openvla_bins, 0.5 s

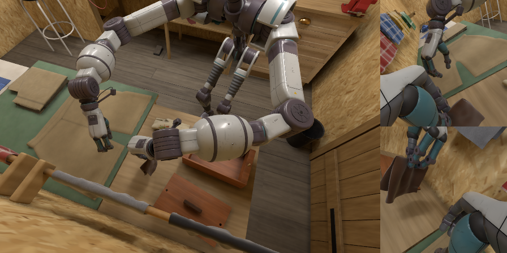R -369 68 817, 1 59 81, 20 79 -58, 35, tips 21 30 153, 30 86 154, 5 85 154. L -176 111 729, -2 47 88, 97 23 -10, 0, tips 20 -43 154, 29 -63 155, 7 -61 154. Camera 1690, 2 -48 -88

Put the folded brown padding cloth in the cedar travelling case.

128 128 128 128 128 128 75 128 128 128 128 128 128 128 128 128 160 102 103 127 132 134 0 128 128 128 128 128 128 128 128 128
